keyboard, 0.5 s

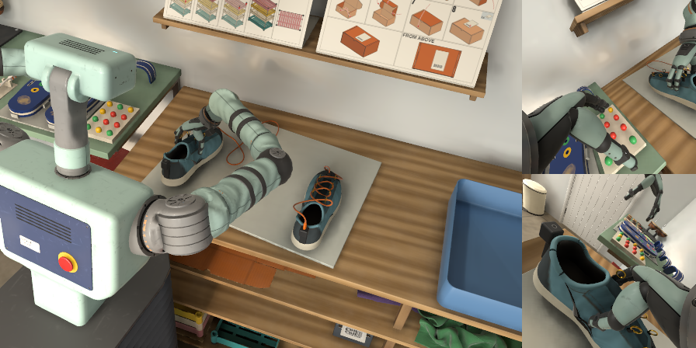R -158 1031 1160, -6 99 -13, -90 0 43, 63, tips 13 7 104, 18 82 105, 4 83 106. L -429 913 1209, 31 94 -15, -43 0 -90, 81, tips 13 10 103, 18 -89 104, 3 -90 105. Base. Camera 1123, 4 70 72, 100 -5 0

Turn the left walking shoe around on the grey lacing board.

R> f21 x15 index 0 2 0
